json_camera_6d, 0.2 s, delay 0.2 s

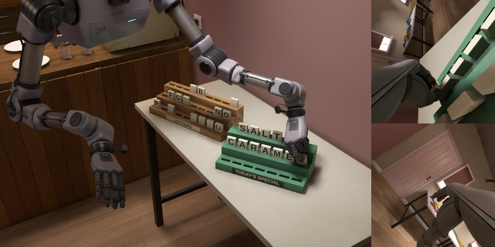R -203 213 1114, -4 99 -11, 49 -8 -87, 96, tips 15 -12 123, 26 105 124, 5 106 125, -16 106 122, -40 102 103. L 405 113 1439, 45 83 32, 51 -53 68, 8, tips 14 -35 124, 21 -57 125, 5 -58 125, -12 -43 56, -28 -40 50. Base. Camera 965, -4 -85 -52
{"right": {"position": [-0.203, 0.213, 1.114], "rotation": [0.869, 0.090, 0.486, 0.493, -0.075, -0.867], "gripper": 0.096, "thumb": [0.015, -0.012, 0.123], "index": [0.026, 0.105, 0.124], "middle": [0.005, 0.106, 0.125], "ring": [-0.016, 0.106, 0.122], "little": [-0.040, 0.102, 0.103]}, "left": {"position": [0.405, 0.113, 1.439], "rotation": [-0.734, 0.140, 0.664, 0.509, -0.534, 0.675], "gripper": 0.008, "thumb": [0.014, -0.035, 0.124], "index": [0.021, -0.057, 0.125], "middle": [0.005, -0.058, 0.125], "ring": [-0.012, -0.043, 0.056], "little": [-0.028, -0.040, 0.050]}, "base": [0.000, 0.000, 0.000]}

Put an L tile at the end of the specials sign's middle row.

{"right": {"position": [-0.203, 0.213, 1.114], "rotation": [0.869, 0.091, 0.486, 0.493, -0.075, -0.867], "gripper": 0.096, "thumb": [0.015, -0.012, 0.123], "index": [0.026, 0.105, 0.124], "middle": [0.005, 0.106, 0.125], "ring": [-0.016, 0.106, 0.122], "little": [-0.040, 0.102, 0.103]}, "left": {"position": [0.411, 0.117, 1.444], "rotation": [-0.791, 0.088, 0.606, 0.508, -0.458, 0.729], "gripper": 0.000, "thumb": [0.016, -0.043, 0.121], "index": [0.021, -0.053, 0.124], "middle": [0.005, -0.054, 0.123], "ring": [-0.012, -0.043, 0.056], "little": [-0.027, -0.040, 0.051]}, "base": [0.000, 0.000, 0.000]}
